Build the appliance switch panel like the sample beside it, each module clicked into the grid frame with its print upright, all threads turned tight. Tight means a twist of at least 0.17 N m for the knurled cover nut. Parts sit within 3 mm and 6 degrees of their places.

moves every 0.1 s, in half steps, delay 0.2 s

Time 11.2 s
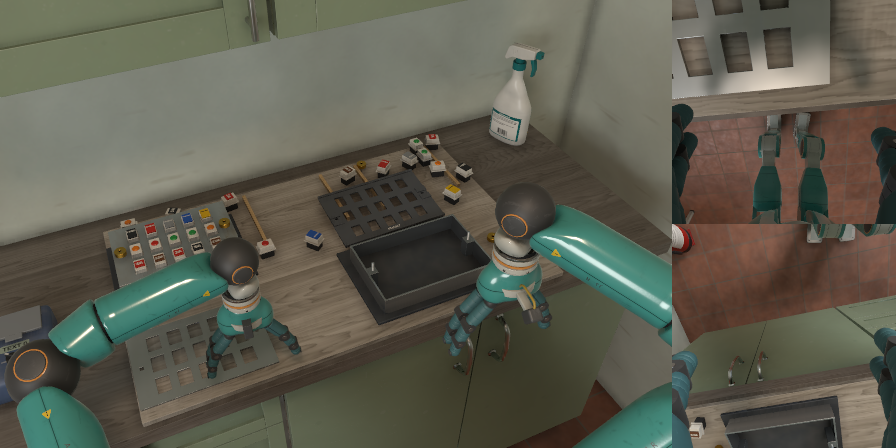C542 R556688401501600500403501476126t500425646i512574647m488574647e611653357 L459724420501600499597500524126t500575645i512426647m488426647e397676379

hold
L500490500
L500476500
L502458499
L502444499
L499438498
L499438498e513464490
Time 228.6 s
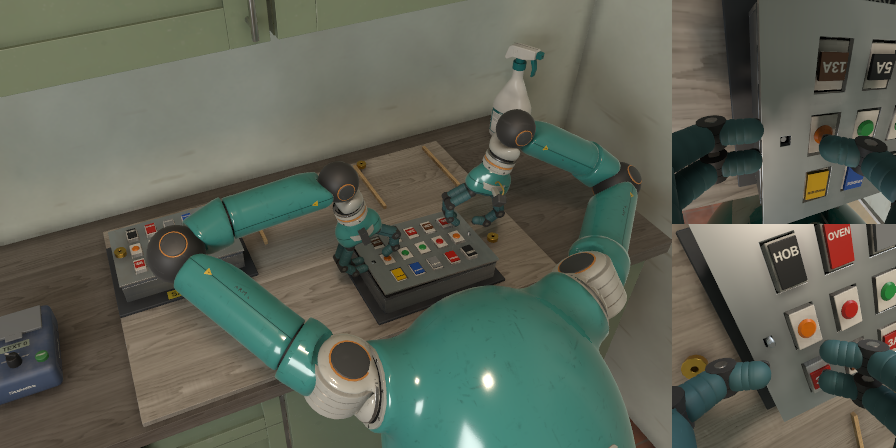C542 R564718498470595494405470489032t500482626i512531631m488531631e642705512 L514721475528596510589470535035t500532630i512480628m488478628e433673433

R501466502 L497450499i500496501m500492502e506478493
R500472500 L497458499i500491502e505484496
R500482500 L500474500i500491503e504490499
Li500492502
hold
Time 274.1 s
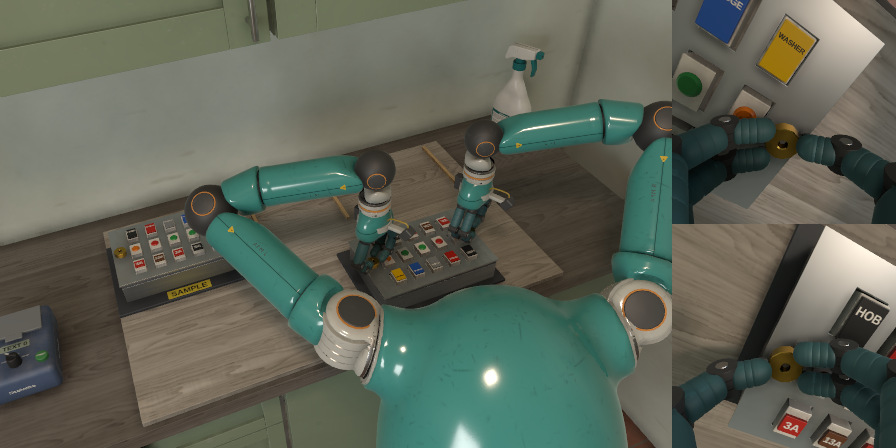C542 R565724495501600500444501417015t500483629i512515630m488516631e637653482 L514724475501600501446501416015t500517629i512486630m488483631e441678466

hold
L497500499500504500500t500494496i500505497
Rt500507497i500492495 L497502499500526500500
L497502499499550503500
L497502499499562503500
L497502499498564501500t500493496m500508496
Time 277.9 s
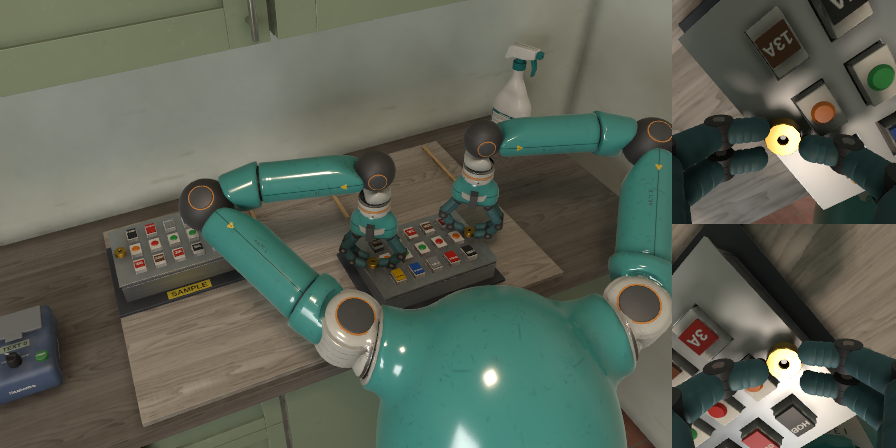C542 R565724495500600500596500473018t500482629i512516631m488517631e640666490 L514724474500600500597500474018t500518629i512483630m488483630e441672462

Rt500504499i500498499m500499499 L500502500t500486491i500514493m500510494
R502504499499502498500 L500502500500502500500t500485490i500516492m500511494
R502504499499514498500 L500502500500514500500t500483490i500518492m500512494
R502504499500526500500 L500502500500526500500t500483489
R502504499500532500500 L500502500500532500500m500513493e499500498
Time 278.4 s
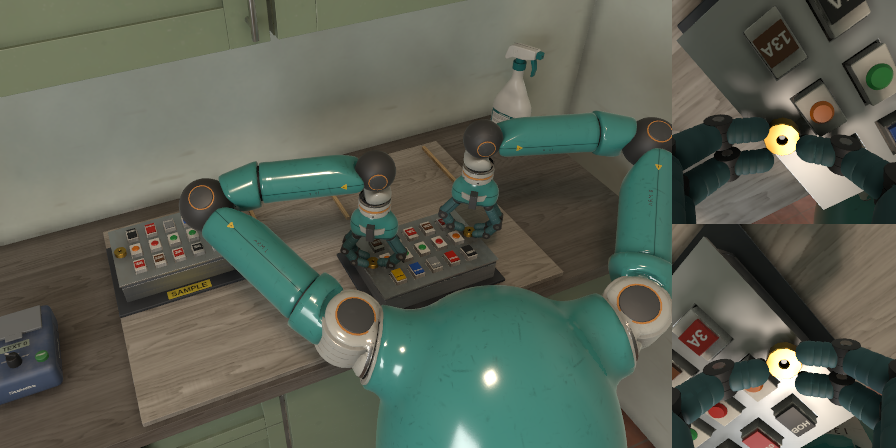C542 R565724495500600500595500470016t500482628i512516631m488514630e639666490 L514724474500600500595500470015t500516629i512482630m488486629e441672462

R502504499500534500500i500496498m500499499 L500502500500534500500t500484490i500517492m500512494
R502502499500534500500 L500502500500534500500t500485490i500516492m500511494
R502502499498532501500 L502504499500530500500t500486491
R502502499497522499500t500505499i500495498m500497499 L502504499500520500500i500515493m500509495
Lt500487492i500514493
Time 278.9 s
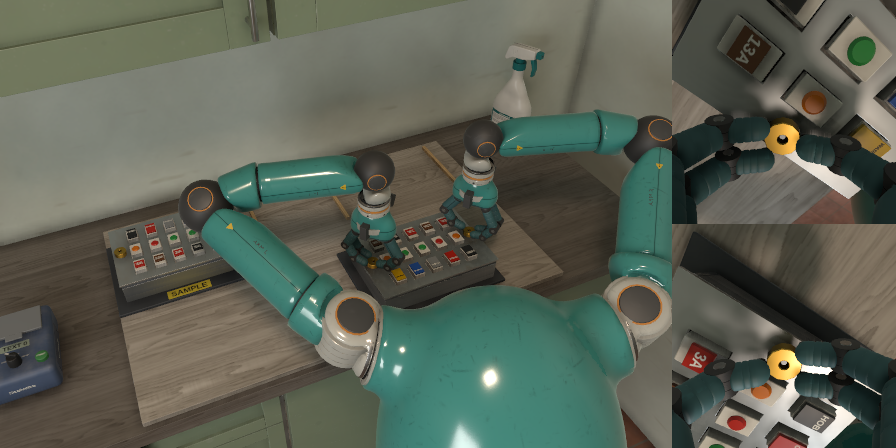C542 R565724495500600500583500444016t500482628i512515630m488514629e640664489 L514724474500600501583500444015t500517629i512483631m488486630e440673462

R501502497500502500500
Rt500506498i500494497m500495498 Lt500488492
R501504497500504500500 L502502499498502501500t500488493m500508496
R501504497500514500500t500507497 L502502499498514501500
R501504497500526500500t500508497i500493497 L502504499500526500500i500513494
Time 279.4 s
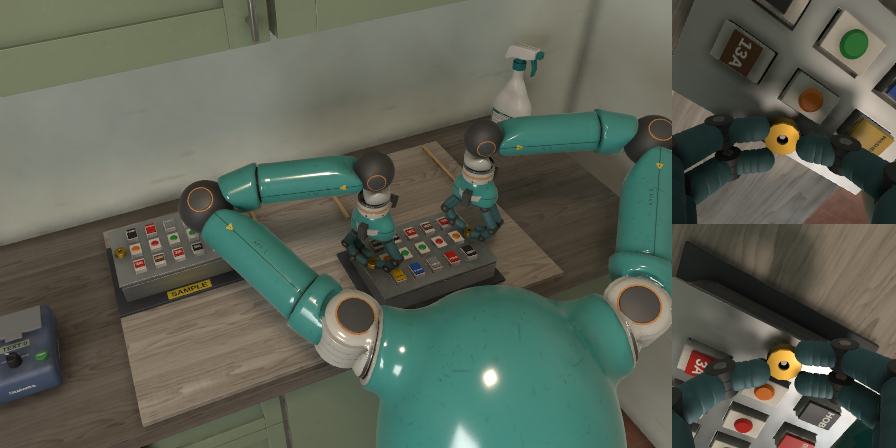C542 R565724495500600500580500441015t500482629i512515631m488514630e640664489 L514724474500600500580500441015t500517629i512483631m488486630e440673462

R501504497499532498500i500493496m500494497 L502504499500532500500
R501504497499532498500t500509496i500492496 L502502499500534500500
R501504497500532500500m500493497 L502502499498534501500
R501502497500534500500e500488494 L504504499500532500500e501500504
R501502497498534501500t500510495i500491495m500492496 L504504499500532500500
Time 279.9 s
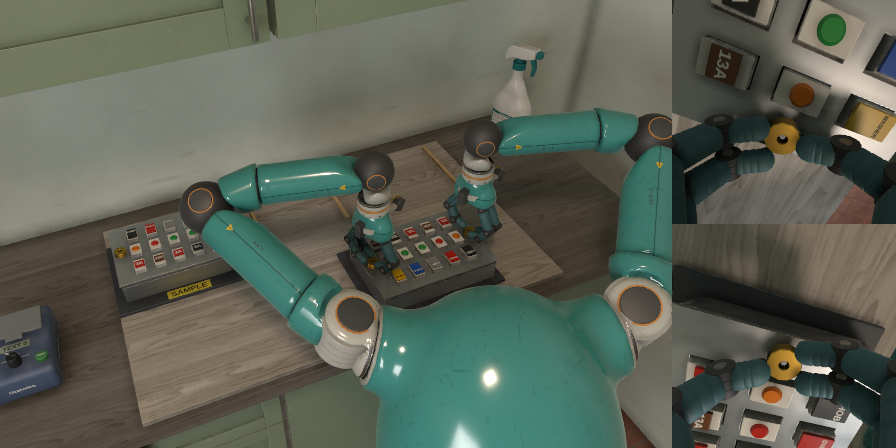C542 R565724495500600501563500422015t500482629i512515631m488514630e639663488 L513724474500600500561500421015t500517629i512483631m488486630e440675463

R501504497498532501500 L504502499500534500500
R501504497500520500500t500511494m500491495 L504502499498534501500
Rt500512494i500490494 L504504499498532501500
Rm500490495 L504504499500520500500
Ri500489494
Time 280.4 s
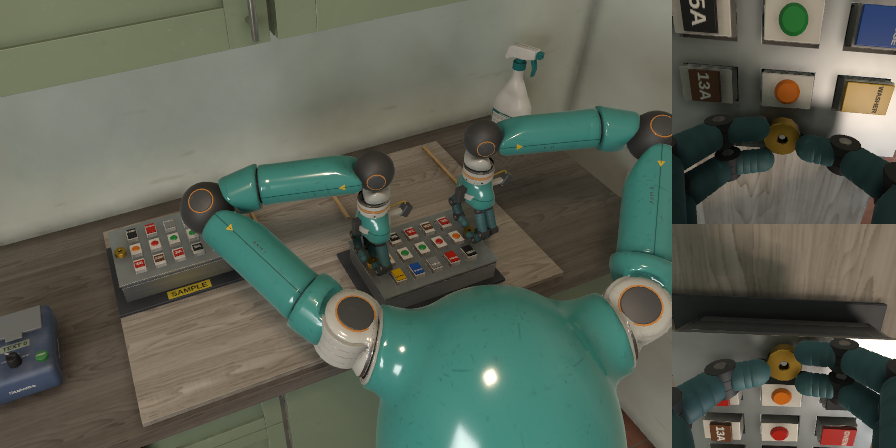C542 R565724495500600501547501412015t500482629i512515631m488515630e639661487 L513724475500600500536500407015t500516629i512483631m488486630e440675464

hold
Rt500513493m500489494
L504502499498506501500t500490494i500512494m500507496
L502500499498536501500t500492495i500511495m500506497e503498501
L502498499500570500500t500493496i500510496m500505497
L502498499500584500500i500509496
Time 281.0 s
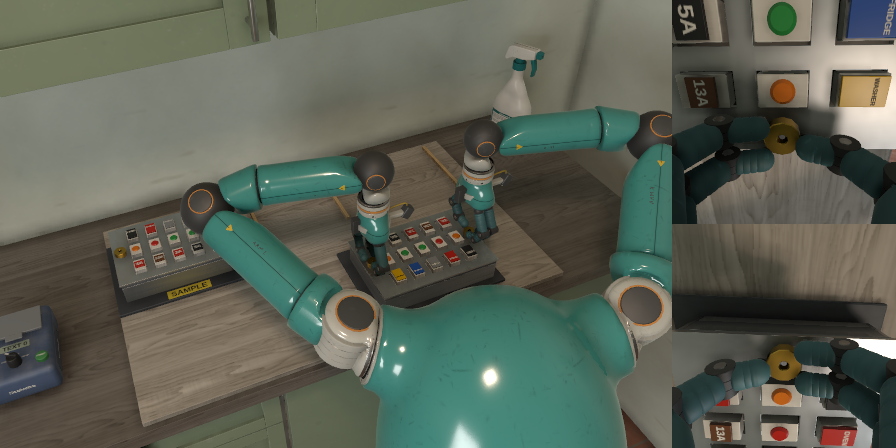C542 R565724495500600501547501412015t500482629i512515631m488515630e639661487 L513724475500600500529500404015t500516629i512483631m488486630e440675464

L502498499498586501500t500494497m500504498
L504498499498588501500e504510509
L503498497500588500500m500503498
L503498497500588500500t500495497
L502498495499588503500
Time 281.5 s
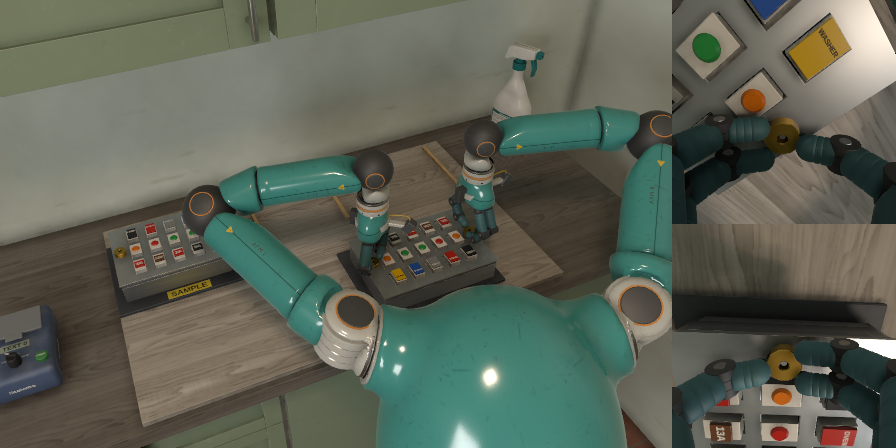C542 R565724495500600501547500412015t500482629i512515631m488515630e639661487 L513724475500600500454500411015t500516630i512483631m488486630e440679465

L502500495499588503500i500508496e504508509
L502500495500582500500
L501500493500552500500
Li500509496
hold
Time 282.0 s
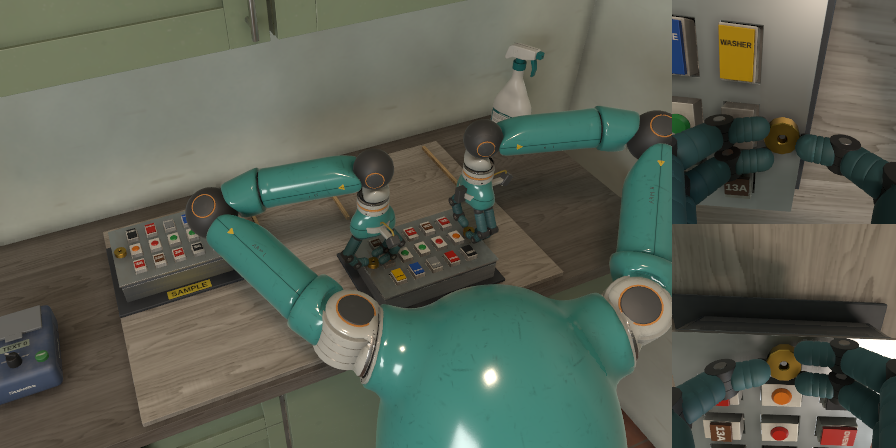C542 R565724495500600501547501412015t500482629i512515631m488515630e639661487 L513724476501600501406501467015t500516629i512483631m488486630e441682467

hold
L499500498500500500500
hold
Lm500504498
hold
L500500500
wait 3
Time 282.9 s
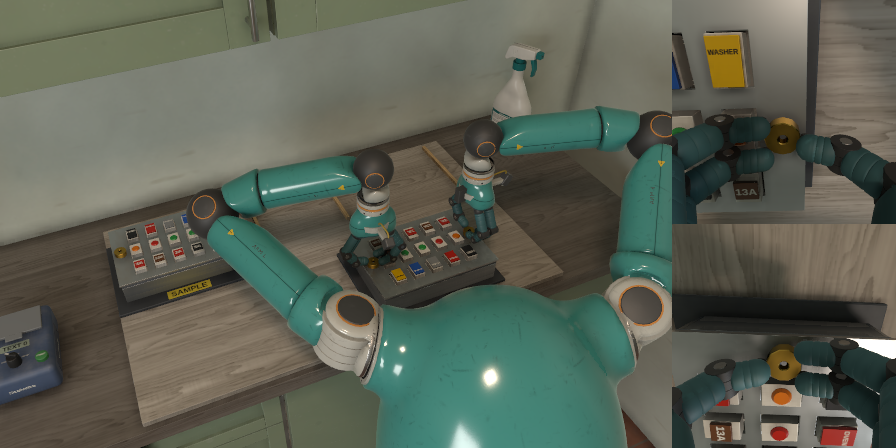C542 R565724495500600501547501412015t500482629i512515631m488515630e639661487 L513724476500600501405500470015t500517629i512483631m488486630e441682468

Lt500496498i500506497m500502498
Lt500499499i500502499m500501499
Rt500512494m500490494 Lt500501500i500499500m500499500
Lt500503500i500498500m500497500
Lt500504500i500496500m500496500
Lm500496500
Lm500496500
Li500500499
L499500498500490500500
L499496498500448500500i500501500m500499501
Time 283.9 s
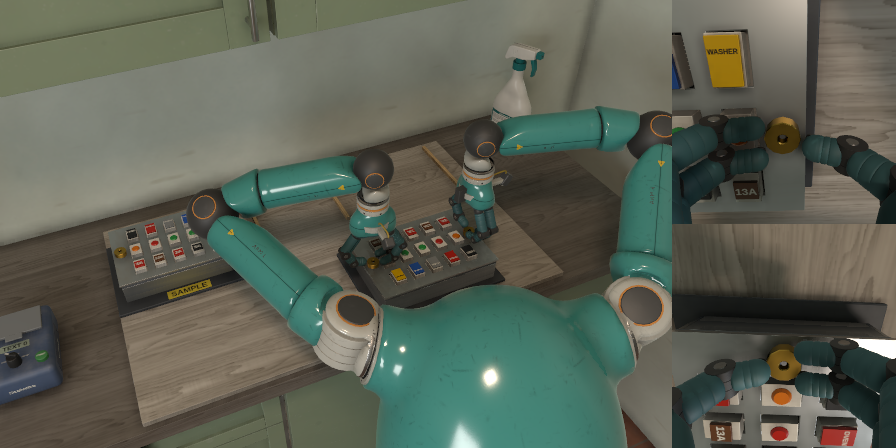C542 R565724495500600501547501412015t500482629i512515631m488515630e639661487 L513724476500600501405500470023t500521629i512479631m488482630e441682468

L501494497499406498500
L501496497499388498500e497478486
L499500498499382498500
L500500500500382500500
L500500500500382500500e500480489
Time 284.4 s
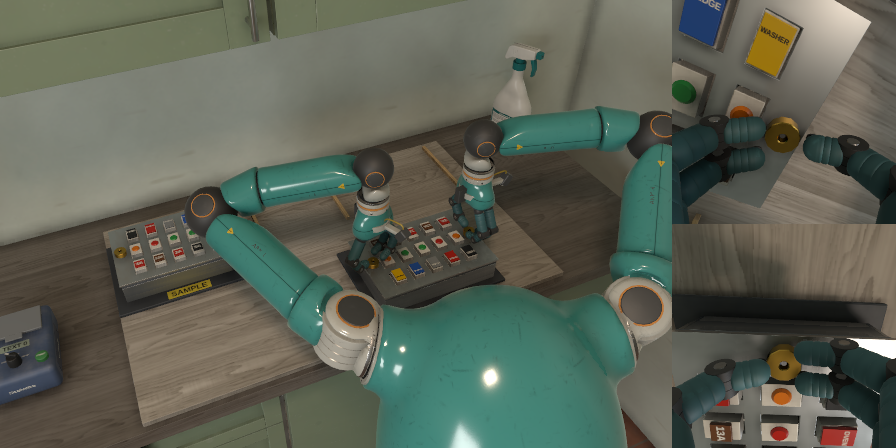C542 R565724495500600501547501412015t500482629i512515631m488515630e639661487 L513723475500600500438500422024t500521629i512480631m488480631e441679466

L500500500502382499500
L500500500502384499500
L502500499501382497500e500484489
L500500500501382497500
L500498500500382500500
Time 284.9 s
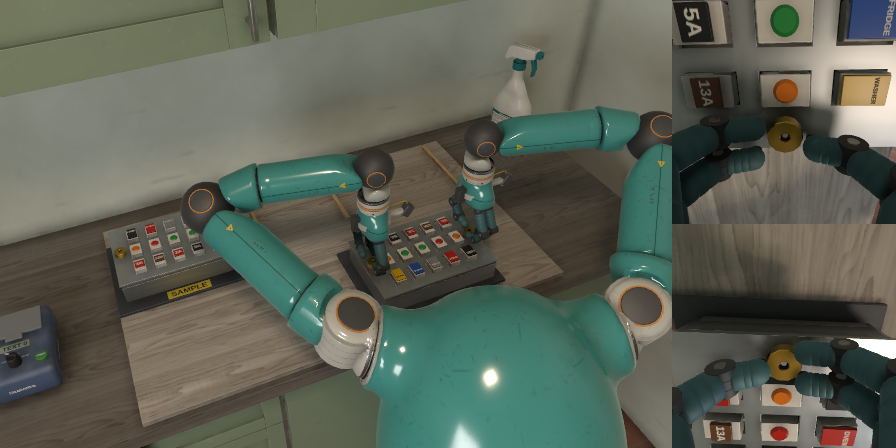C542 R565724495500600501547501412015t500482629i512515631m488515630e639661487 L513723475500600500552500415024t500521629i512480631m488480631e440674463

L500500500500384500500e501482491
L500500500502384499500
L499500498501382497500t500495500i500505500m500505500
L499502498501382497500
R501504497497504499500 L500504500500392500500i500505500m500505500e501486493
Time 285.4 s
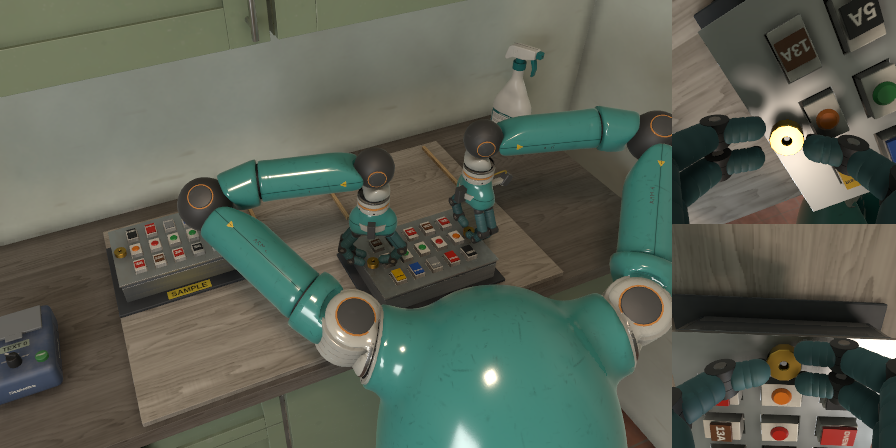C542 R565724495500600501547501412015t500482629i512515631m488515630e639661487 L513723475500600500600500508024t500521629i512480631m488480631e440670460

L500504500500436500500t500499499i500500499m500500499
Lt500497497i500501498m500501498
Lt500494496i500504497m500503497
Lt500492496i500505497m500505497
L497500499498508501500
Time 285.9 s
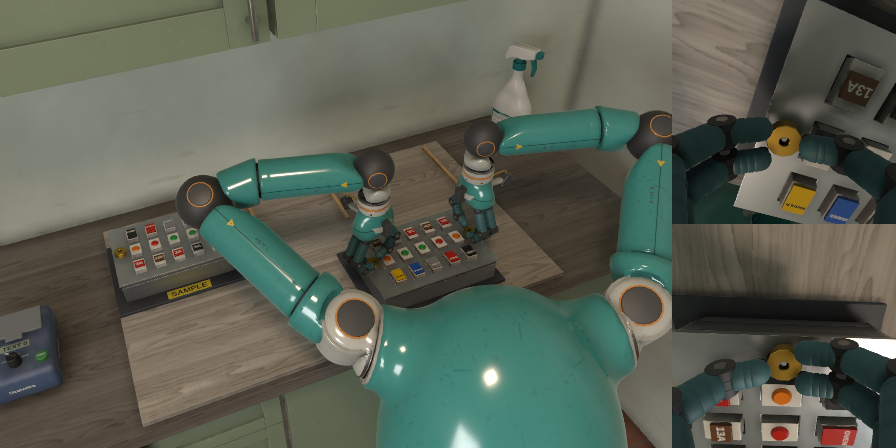C542 R565724495500600500547500412015t500482629i512515631m488515630e639661488 L514724475500600500576499565017t500519629i512485630m488485630e440668459

L497500499498538501500t500491496i500506498m500506498
L497500499501570502500
L497502499501584502500
L497502499499586503500e497506503
L497502499498586501500
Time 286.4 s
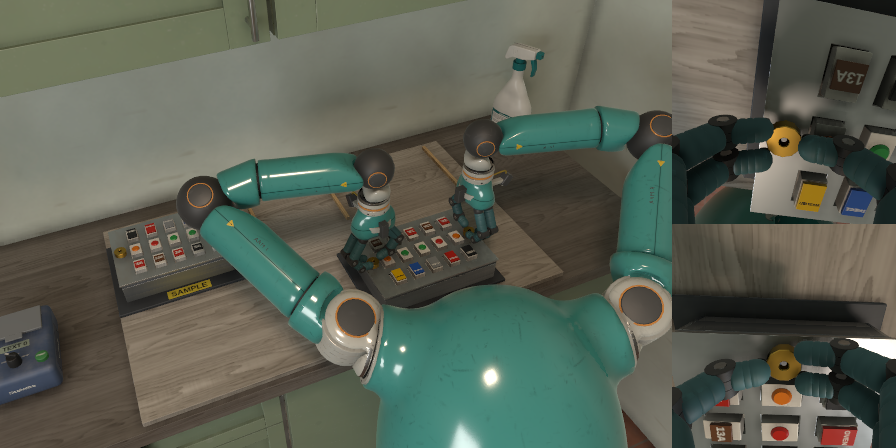C542 R565724495500600500547500412015t500482629i512515631m488515630e639661488 L514724475500600500593500536016t500518629i512485630m488485630e440670460

L497502499498586501500
L497502499501586502500
L497502499501582502500
L498502501500562500500e498506501
L498502501498542501500
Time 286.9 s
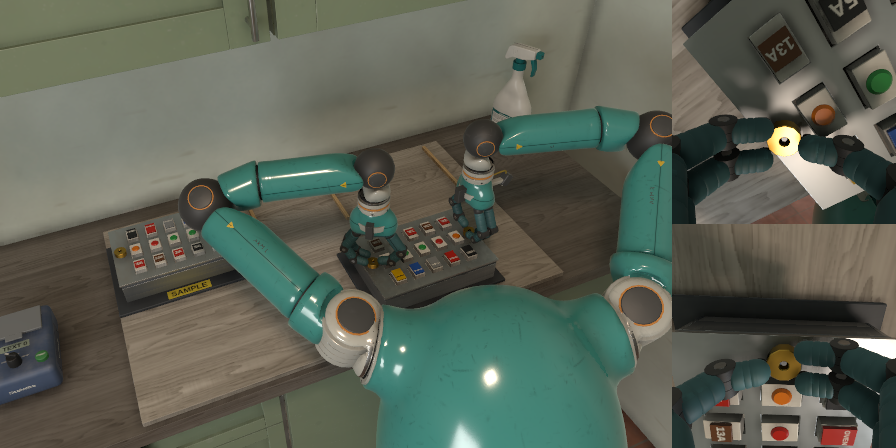C542 R565724495500600500547500412015t500482629i512515631m488514630e639661488 L514724475500600500592500460015t500518629i512485630m488486630e440673462

R500500500500500500500 L500500500500496500500
hold
hold
hold
hold
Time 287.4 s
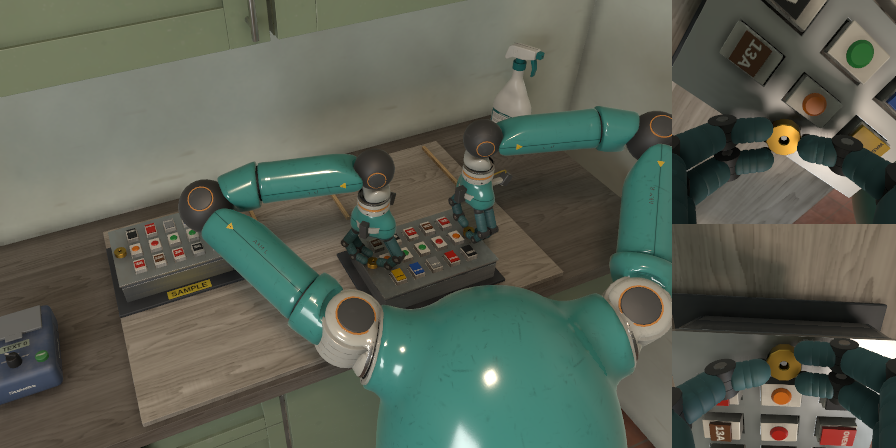C542 R565724495500600501548500412015t500482629i512515631m488515630e639661488 L514724475500600500585500447015t500517629i512485630m488486630e440673462

Lt500493497
Lt500497499i500503499m500502499
Rt500511495 Lt500501500i500499500m500499500
Lt500502500i500498500m500498500
Lt500504500i500496500m500496500
Li500496500m500496500
Ri500490493 Lm500496500
hold
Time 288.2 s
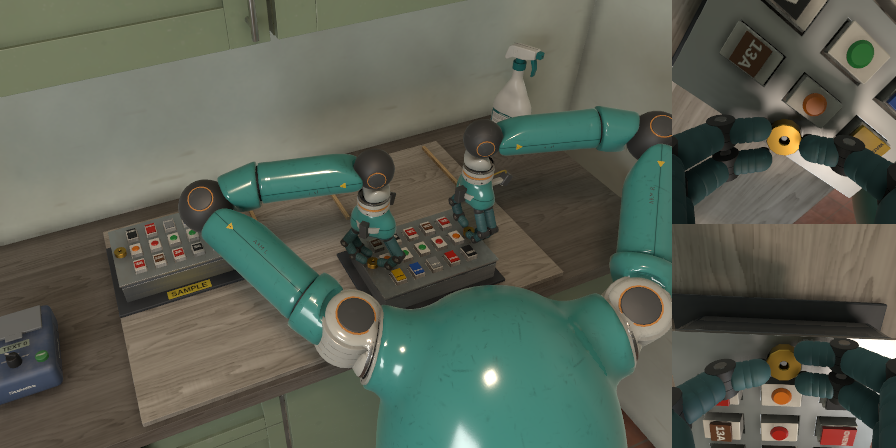C542 R565724495500600501547500412015t500482629i512515631m488515630e639661488 L514724475500600500585500447020t500520629i512482630m488484630e440673462

hold
L500498500500476500500
L498498501500446500500t500498500i500502500m500501500
L498502501500454500500t500497500
L500506500500480500500
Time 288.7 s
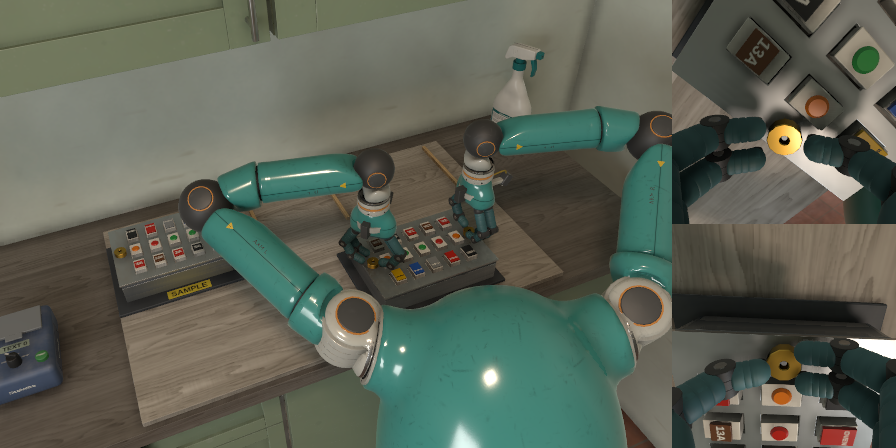C542 R565724495500600501547500412015t500482629i512515631m488515630e639661488 L513724475500600500593500464024t500521629i512481630m488481630e440672462

L500506500i500505500m500504500
Lt500501501m500504501
Lm500504501
Lt500498500i500501499m500501499
hold
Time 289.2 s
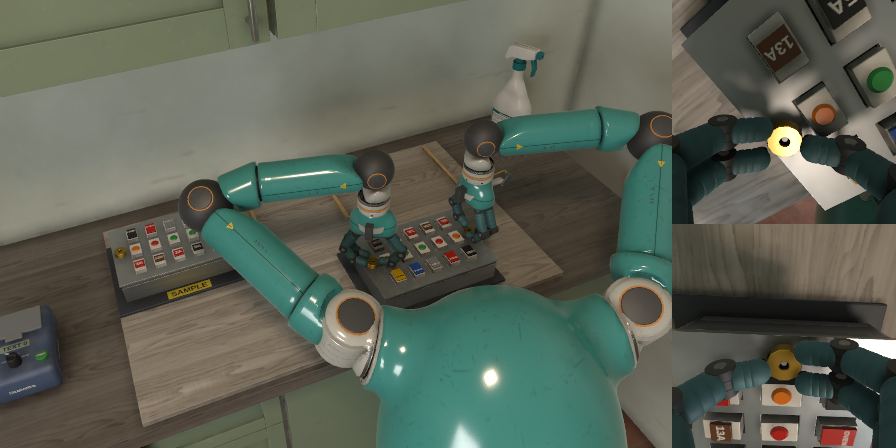C542 R565724495500600501547500412015t500482629i512515631m488515630e639661488 L513724475500600500596500473017t500520629i512485630m488485630e440672461

Lt500496499i500502499m500501499
L498504501500512500500
L498504501500526500500
L498502501500532500500
L498502501499532503500
L498502501499534503500t500496499i500503499m500501499
L497502499500534500500m500502499e499500498
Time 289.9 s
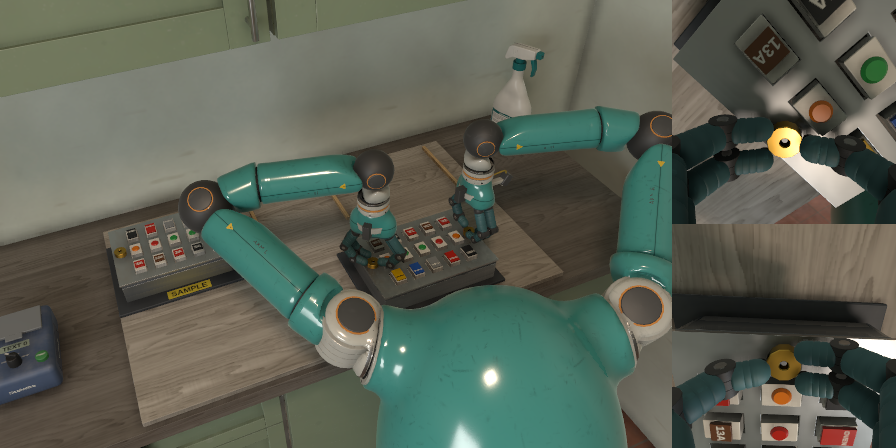C542 R565724495500600501547500412015t500482629i512515631m488515630e639661488 L514724475501600500591499459016t500519628i512485630m488486630e440673462

L497502499500524500500t500495499i500504499m500503499
Li500504498
L498504501t500494498i500505498m500504498
hold
Lt500493497i500506497
